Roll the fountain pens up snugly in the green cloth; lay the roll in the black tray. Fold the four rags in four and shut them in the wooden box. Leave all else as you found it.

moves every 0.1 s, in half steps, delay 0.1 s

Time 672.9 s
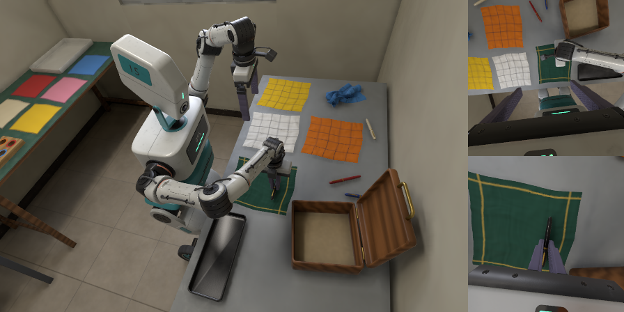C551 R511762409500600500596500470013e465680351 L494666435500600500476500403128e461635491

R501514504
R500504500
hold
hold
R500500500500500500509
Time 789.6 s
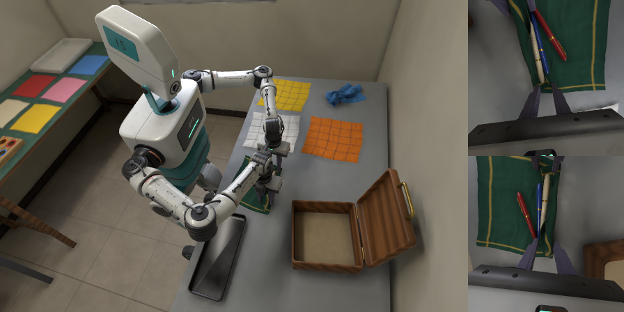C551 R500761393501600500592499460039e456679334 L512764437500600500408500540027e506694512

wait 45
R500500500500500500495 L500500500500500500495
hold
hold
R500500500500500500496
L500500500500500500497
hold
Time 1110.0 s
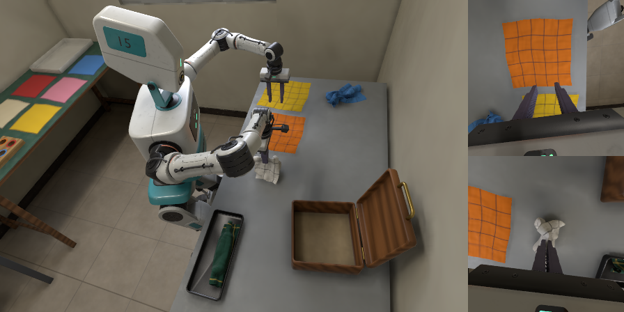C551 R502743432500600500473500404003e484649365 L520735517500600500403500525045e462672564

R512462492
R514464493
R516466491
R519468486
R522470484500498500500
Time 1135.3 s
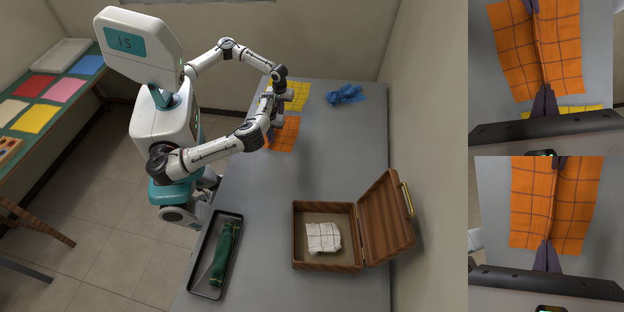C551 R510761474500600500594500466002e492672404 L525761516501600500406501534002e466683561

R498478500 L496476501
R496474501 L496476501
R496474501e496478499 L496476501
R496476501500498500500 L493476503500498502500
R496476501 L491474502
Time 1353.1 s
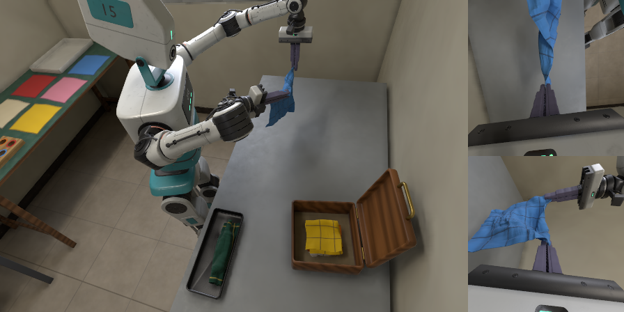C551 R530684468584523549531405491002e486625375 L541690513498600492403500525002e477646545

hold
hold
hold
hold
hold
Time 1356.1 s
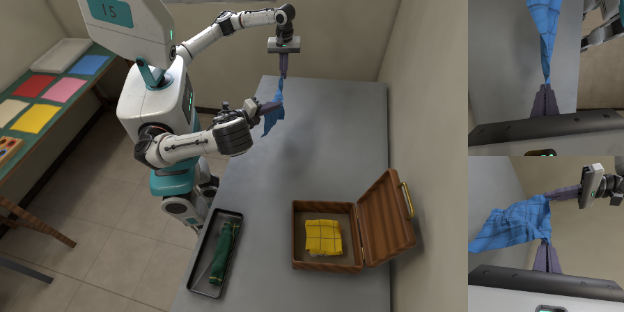C551 R521691461578525557534406494002e485629366 L528697510497600496401497515002e472649554

R481526494499494504500e504526480 L469524500501492504500
R480526498501494504500e506540473 L467526499501492506500
R482528500501492504500e505540475 L467528501501494506500
R481530502501492504500e505540477 L469530504501494506500
R481532502501494506500e505544478 L471532504501494506500
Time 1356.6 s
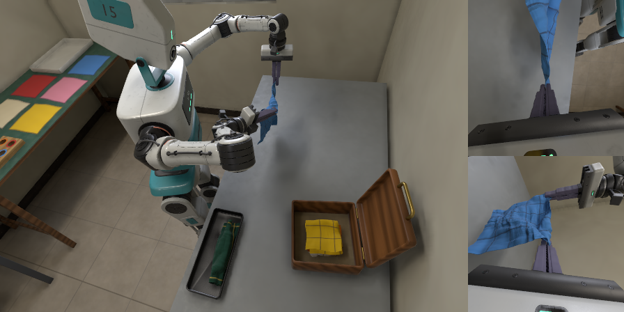C551 R516698460573528562538408496002e486637360 L519704510493600496401493509002e468653558

R487532501499494504500e503538484 L479532502499494504500
R498530502500496502500e504530493 L492530500499496504500
R511530498e502536492 L508530500
R523528497e498540479 L523526499
R531522496 L529522496
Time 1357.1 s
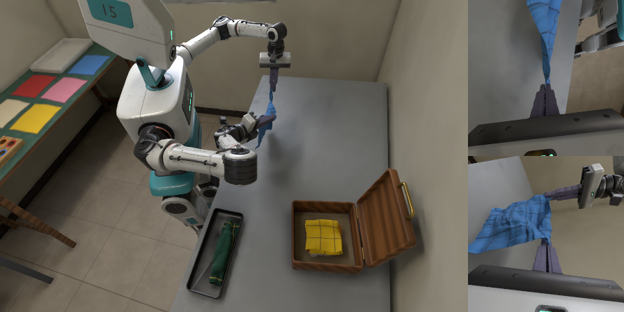C551 R515707460570529565541409497002e488648356 L517713510489599495401490505002e466657560

R533518497 L533516497
R533512497 L535512497
R535510497 L537512498
R533512497 L535512497
R531516498 L531514498500500498500
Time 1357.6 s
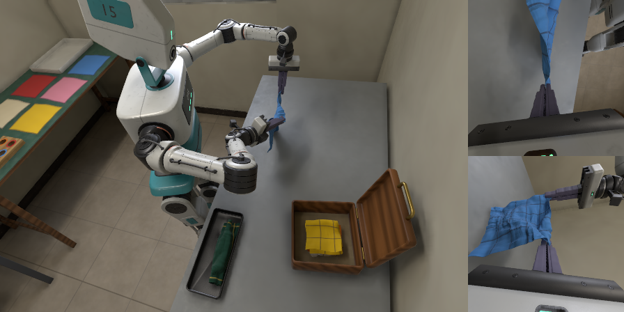C551 R525711460570529565541409497002e487652353 L527717509489599495401489505002e472659555

R529518498 L527518500
R525522499e498532491 L525524499500500498500
R523526497 L525528497501500496500
R523530497 L525528497499500496500
R523530499 L523530499499500496500
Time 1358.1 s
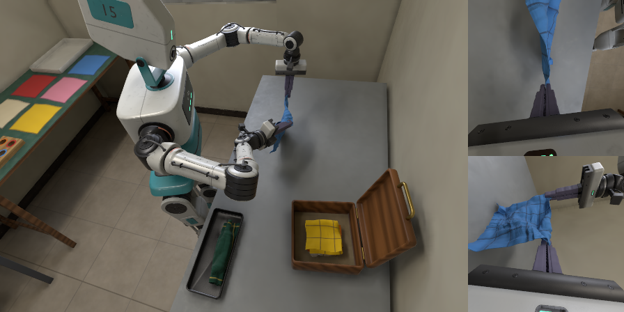C551 R532717459570529565541409497002e487658351 L534723509491600496401491506002e475661550

R520530500 L523532499499500496500e504506493
R521532498 L523532499501500496500
R523532497 L523528499501500496500
R521530498 L523530499499500496500
R521528498 L523530499499500494500
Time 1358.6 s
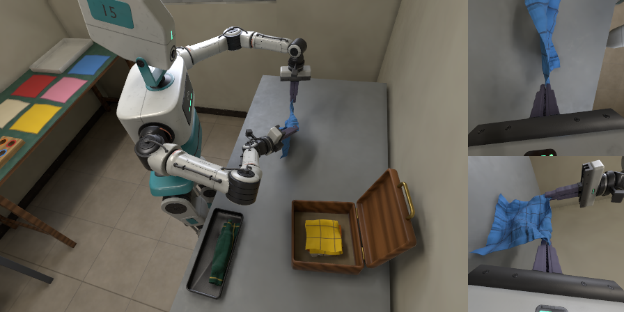C551 R538726459570529565541409497002e487665352 L540732509495600495400495506002e477664547

R521528498 L523530499
R521528498e504512511 L523530499501498494500
R521528498e502514509 L523530499499498494500
R521530498e500522508 L523530499499500494500
R521528498e500520508 L523528497499500494500
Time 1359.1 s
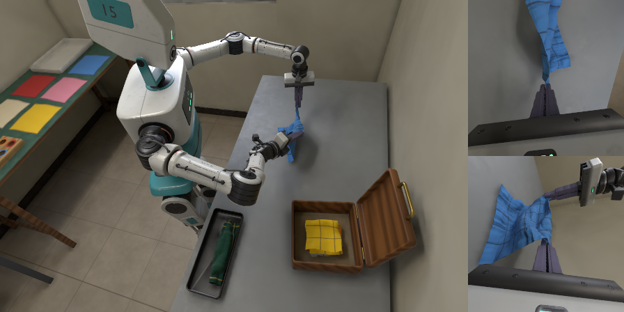C551 R544734459570529565541409497002e487670354 L547740508500600495400500505002e479668544

R521528498 L523530497499500494500
R523526499 L523528499499500494500
R523526499 L525528499500500492500
R523526497 L525528497500500492500
R523526497500500502500 L525526497500500492500
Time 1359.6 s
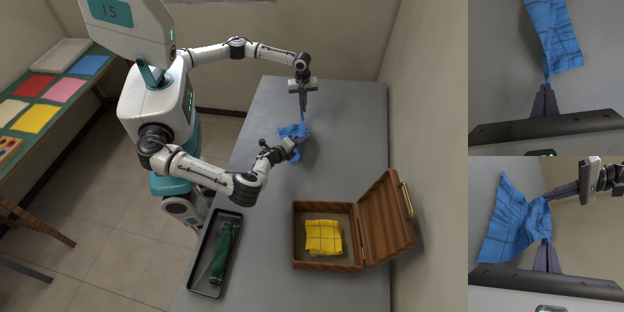C551 R550742458570529565541409497002e487676356 L553748508505600495400506506002e480672540

R525524497499500504500 L527526498500500492500
R525524499 L527526500500500492500
R523524499499500504500 L527526500500500492500
R523524499501500504500e503510515 L527526498500498490500
R525520497501500504500e503510515 L527526498500498490500
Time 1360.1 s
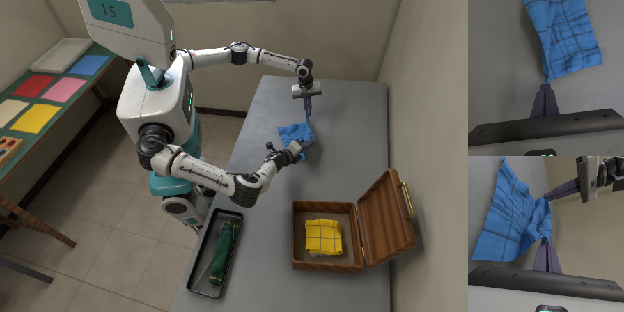C551 R557748458569532565543410497002e487681359 L560755507512599494401513506002e481675535

R523520497499500504500 L527522500500500490500
R521518498499500504500 L523520499498500489500
R519516498499500504500 L520518500500500492500
R517512497499502504500 L518516500500500492500
R515512499499500504500 L517514497500500492500
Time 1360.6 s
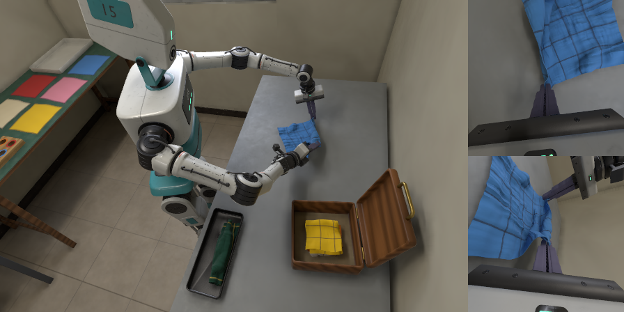C551 R563753458568534565547412497002e487685362 L567761507521598494402521505002e482679531

R513510499501500504500 L515512499499500494500
R510506500 L513510499499500496500
R508506500500500502500 L511508498499500496500
R506506499 L508506500501500496500
R504502499500500502500
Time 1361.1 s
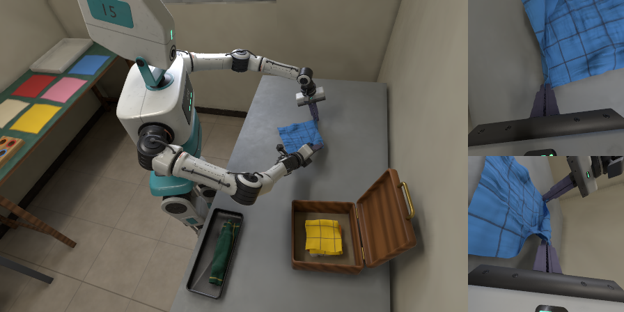C551 R566756458567536565549413497002e487687364 L570764507525596494404526505002e482681529

hold
hold
hold
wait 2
R506502499498502502500 L504500501499500494500
R516506499497506503500 L506500499498500489500
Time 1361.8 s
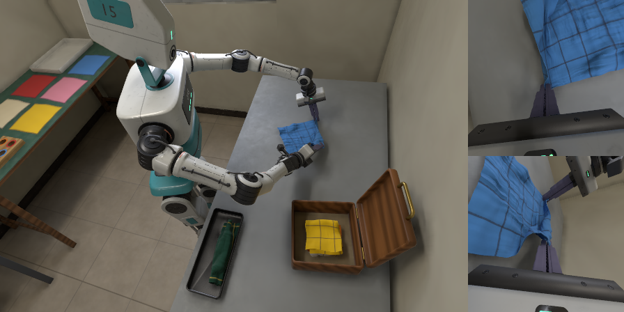C551 R567756457567537564550413497002e487687364 L571764507526596494404527505002e482681529

R523510499497508505500 L506500501498500489500
R525512497495508505500 L506498499498500489500
R523510497495508505500 L506498499500500492500
R516508499497506505512 L504498499501500496512
R510502500 L506498499
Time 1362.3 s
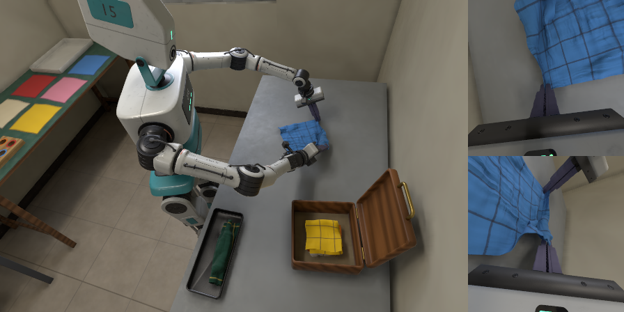C551 R572758457570542558553416497002e489685370 L572764507535593493407535505002e480682535

R505496497498500500518 L511496498500500500520
R503494495500500500500 L513494499499500496500
R506496491500502500500 L513496499498500489510
R510498484498504502500 L516498501499500485500e492500519
R513498476493508505500 L520496500500500482500e494498519
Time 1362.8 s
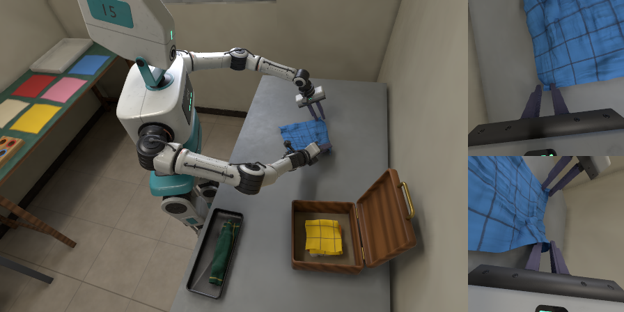C551 R574758456570543557554416496020e489684370 L575763507540592493408540505024e480682534

R517498469492512507500 L525494499498500479500
R519496467493514505500 L525494497498500481500
R514492470491512504500 L519488498499500487500
R509486477491510504500e509462508 L511480498499500494500
R505486487495508505500e504476501 L504482501
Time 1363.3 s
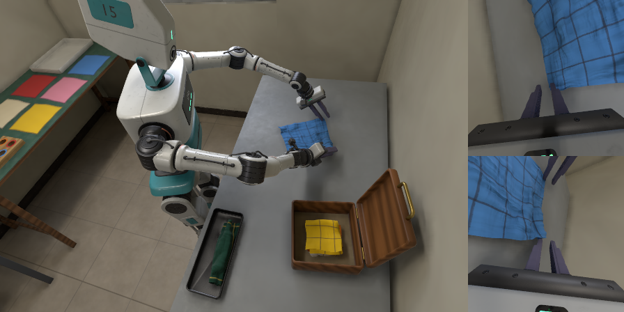C551 R579756448574549546557418497020e492674373 L581761506553585492416553504024e478682538

R501492496497506505500e503482505 L500490500502500500500
R500488500495506503500e504478509 L496492501502500502500
R498486502495506503503 L494488501501500504503
R496484501494506507500 L493482503503498505500
R496480499492508507504e506456522 L492480500503498507504
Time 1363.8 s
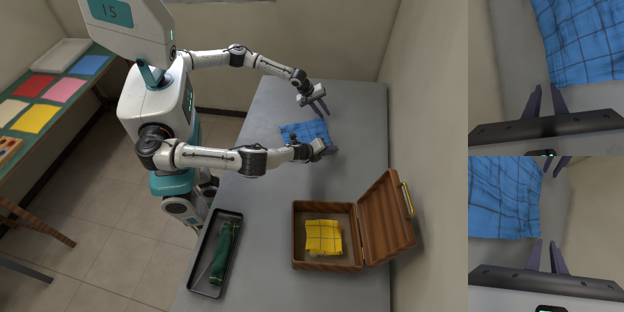C551 R578752447574554540560420497020e494668375 L580757507552585493415552505024e478680539

R494476501492510509500e506458522 L487480501503498507500
R492478500492512510500e503458525 L485478501503498507506
R492474500490512510500e501450533 L485476501504498509500
R487474501488512510504e499452533 L482478500504500511500
R488474499487514512500e498458530 L482478498502500509500
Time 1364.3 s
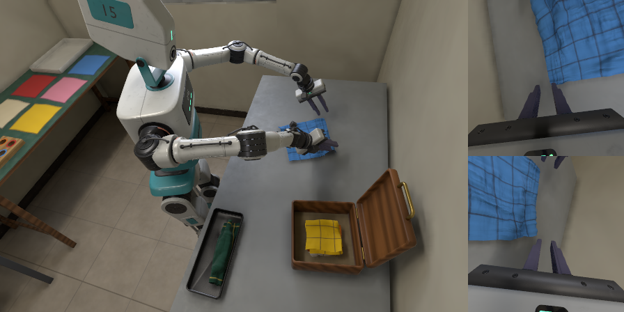C551 R577746447573563527566425497028e494655381 L577751507545589497411545505030e479676540

R486478499489516512500e497470524 L478482499502500511500
R485480501489514512500e496478518 L478482499502500511500
R482486500491512514504e498488510 L478482499502500511504
R479490502492508519500e500498502 L474482497499500512500
R479490502495504522500e500500492 L474482497499500512505
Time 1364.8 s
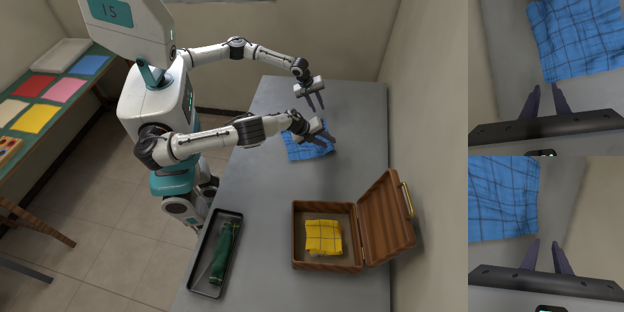C551 R572740447567574512574433496032e494648387 L571746506536593498407536505030e479672541

R477490503497502522500e501508486 L474482497502500511500
R474492505498502520504e501512486 L472484496502500511500
R472494504498502520500 L470486496499500512500
R472490504497502522500 L472484498499500512503
R470490506497500522500 L470484496502500511500
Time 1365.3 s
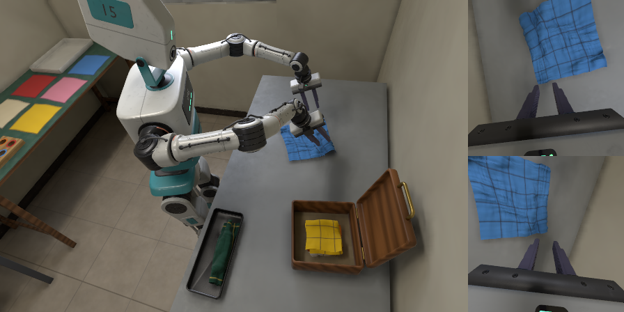C551 R565738448551586508586449496036e494649385 L563741505526596498404527505038e479669542

R468492507497500522503 L469484493502500511500
R468492507497502522500 L467486493502500511500
R465494509497502522500 L466488495500500510503
R463494509498502520500 L464490494499500512500
R463494509498502520503 L464490494501500513500
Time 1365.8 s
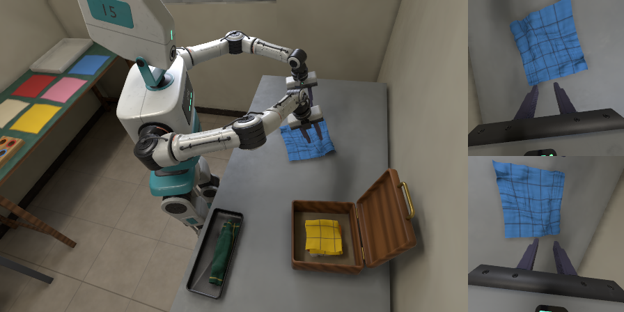C551 R556735450532595505595468496039e494649387 L554737504517599499402517505041e479667544

R462496506497502522500 L463490492502500511500
R462496506497502522500 L463492492500500510503e499488506
R464496507498502520500e499498516 L464494494500500510500
R466498507499502516503 L469494493500500510500
R470498506497500514500 L471496494500500508500
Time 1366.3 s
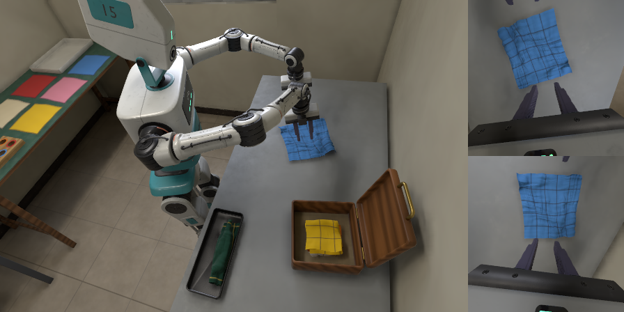C551 R546734451513599502599487495045e494650390 L544735502507600500400507506044e478664545

R472500506499500514500 L475498495500500508500
R474500505499502512500 L476498497501500506500
R479500504498502510500 L480498496501500504500
R485500503498500508500 L484500497501500504500
R489500502499500506500 L489500496499500504500
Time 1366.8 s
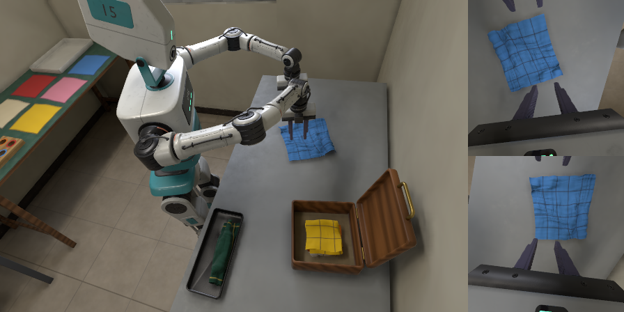C551 R538734453502600500600498494045e494651393 L538734500502600500400502506044e477664546

L495500497
R498500502
hold
R500500500
R500502498500500500497 L500502500
R500508498500498498500 L498510498500498498500
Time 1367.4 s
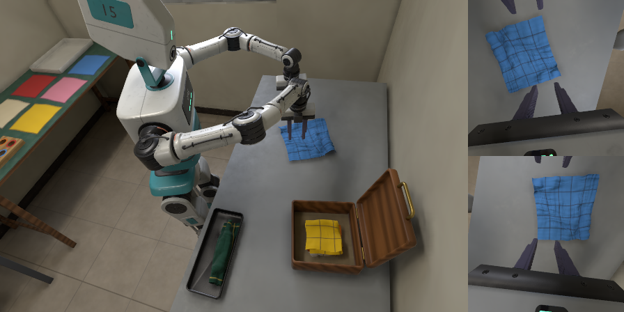C551 R537734453500600500600500494045e494651394 L537734500500600500400500505044e477664546

R500518500501496496500 L497518497500496498490
R502530500501492496500 L493530494501492496500
R502540500499490494482 L491540492500490492482
R502546498500490492500e501510496 L492546490500490492500
R502546500502490492492 L491546492500490492473
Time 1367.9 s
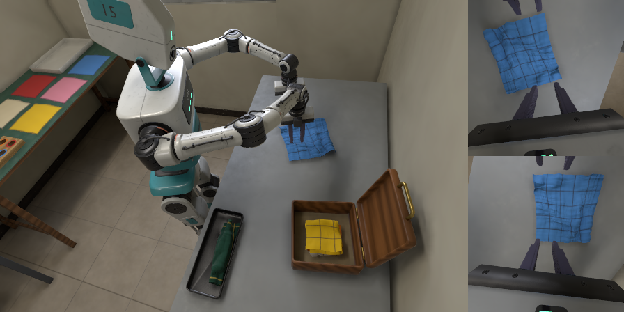C551 R538740453504600500600496500026e494654393 L535740498504600500400504500044e476667548

R502546498500488492500 L492546490500490492500
R500548498500488492492 L492546490500488492493
R500544500502490492500 L491546492502488492500
R502542500502490492500 L491542492502490492500
R502534500500492492500 L493534492499494494500
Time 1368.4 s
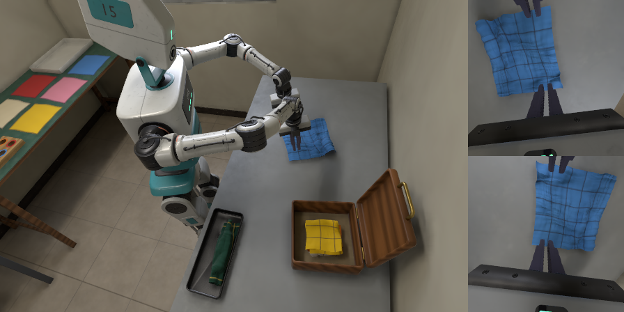C551 R538753453511599502599489510009e494659391 L533753496512599502401512490010e475673549

R500526500499494496500 L495526495499496496500
R500524500500498498500 L498524498e500504498
R500528500500500498503 L498528500500498500503
R500528500500500500503 L500528500
R502524500500500500503e498510508 L500526502
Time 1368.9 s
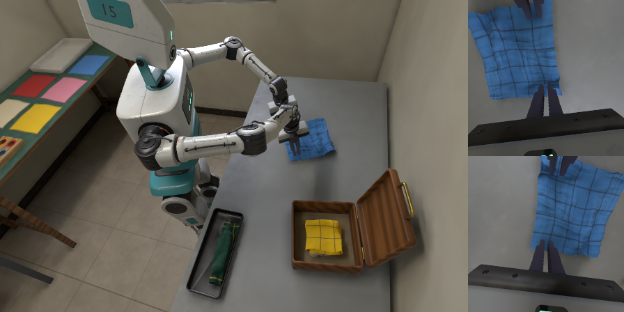C551 R538761453515599502598485514009e494663392 L532761495515599502402515485010e474676548

R500518500500500500503 L500520500
R498512500500500500496 L500512500500500500495
R494506501 L494506501500502500500
R487504501500502500500 L487504501500502500495
R477504501500504500500 L479504504500502500500
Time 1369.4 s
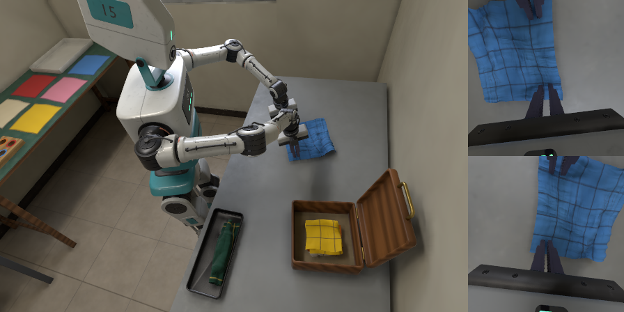C551 R538766453515599502598485514006e494665393 L532765495515599502402515486013e474679548

R467504501500504500500 L472506506500504500500
R459504501500504500500 L466504505500504502500
R454504503500504502500 L460504506502504502500
R453504502500506502500e500482498 L460504506502506500500
R453504500 L460504506500506500500
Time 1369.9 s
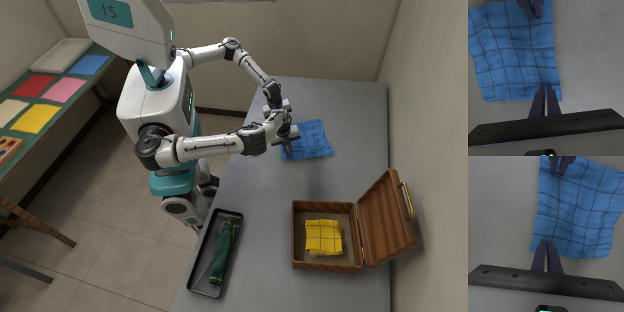C551 R529766453516599502598484511006e494663391 L524766495515599502402515489006e471679552

R453504502500504502500 L460504506500504502500
R453504502500506502500 L460504506500504502500
R453504502500506500500 L460504506500506502500
R451504502500506500500 L460504506500506502500
R453504502500506502500 L460504506502504500500
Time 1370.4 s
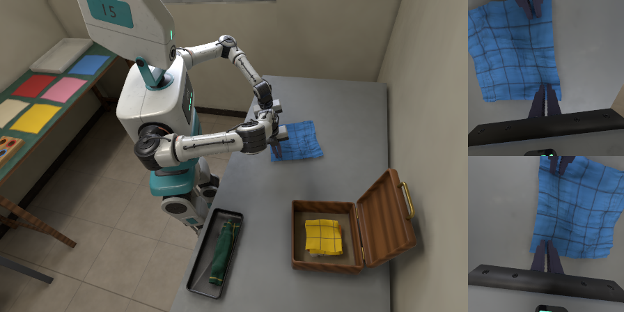C551 R517766454516599501599484506006e495659390 L514766496515599501401515494006e466678558

R453504502500504502500 L460504506502504500500
R453504502500504502500e499492512 L460504506500506502500
R453504502500506502500 L460504506500506502500
R458504503500506500500 L464504505500504502500
R463504502 L469504504500504502500
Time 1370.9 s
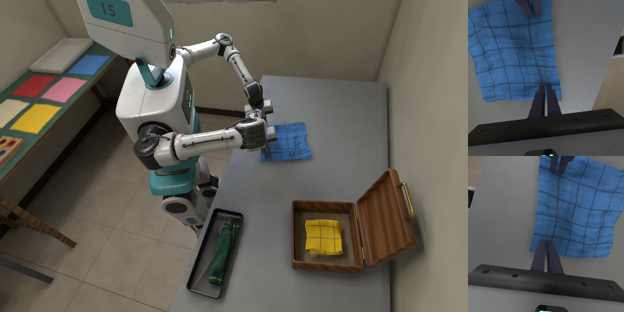C551 R504766454515599501599485501006e494657392 L504766498516599500401516499006e461678562

R471504500 L477504503
R480504500500502502500 L483504503500502500500
R490504500 L489504502
R496502499 L496502501
R498492500 L498492502
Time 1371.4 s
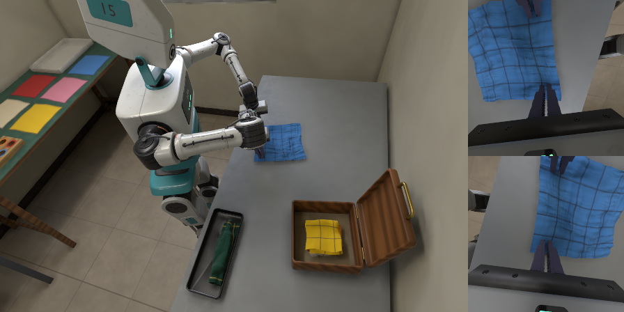C551 R498766455515599500599485498006e494656393 L498766498516599500401516501006e459678564

R500482500500500500503 L500482502500500502504
R506478499500500502500 L508478500
R515480499499500504511 L515480499502500502511
R527478500499500504500 L525478499501500506500
R533472501501500506508 L533472499500500508509
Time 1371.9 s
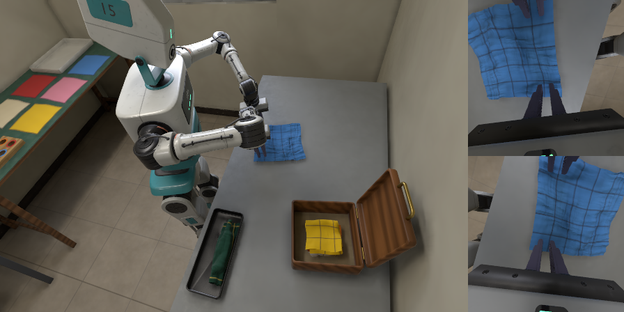C551 R499761455514599500599486499018e494654391 L500761498514599500401514501017e460676564

R536466502500500508500 L537468498500500508500e526478483
R537466500500500508509e498486489 L538466496500500508508
R537466500500500508500 L537466498500500508500
R539466500500500508508 L537466498500500508508
R537468500500500508500 L537468498500500508500
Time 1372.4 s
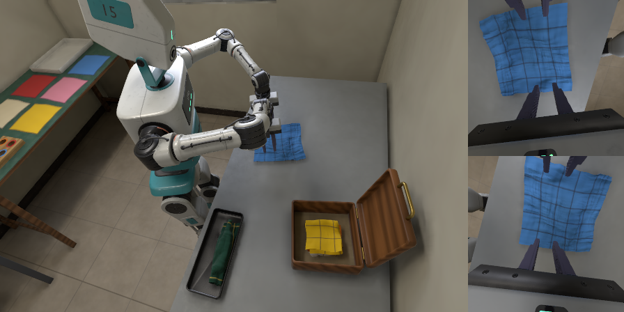C551 R509753455507600500600493499035e494651388 L509753498506600500400506501034e466671560

R535470499501500506503 L535468497501500506504
R527476500499500506500 L527474498501500504500
R518484500499500504500 L516484499499500504500
R508492500 L508492500500500502500
L504498501
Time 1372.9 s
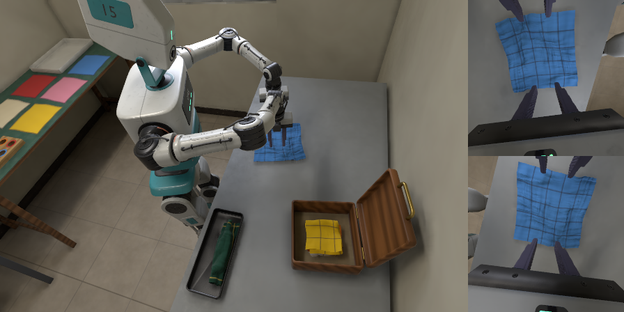C551 R517745455500600500600500499046e494652388 L517745497500600500400500501046e470668555

hold
hold
hold
hold
R502516500500502500500 L502516498500502500500
R504532499 L504532499500504500500
